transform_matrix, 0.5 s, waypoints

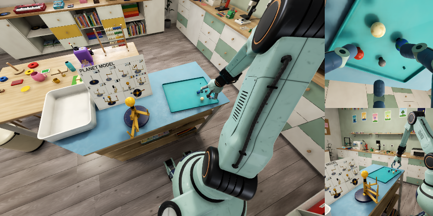R 381 -299 100, 29 -9 -95, 96 1 29, 66, tips 0 -41 146, 35 20 147, -35 21 147. Base. Camera 36 185 705, 48 -19 -86, -36 -93 0
matrix: 0.021 0.956 0.292 0.381 0.996 0.006 -0.089 -0.299 -0.087 0.292 -0.952 0.100; gripper: 0.066; thumb: 0.000 -0.041 0.146; index: 0.035 0.020 0.147; middle: -0.035 0.021 0.147
base: 0.000 0.000 0.000

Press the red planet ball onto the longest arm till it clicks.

matrix: -0.064 0.953 0.297 0.377 0.989 0.100 -0.109 -0.346 -0.134 0.286 -0.949 0.086; gripper: 0.067; thumb: 0.000 -0.042 0.146
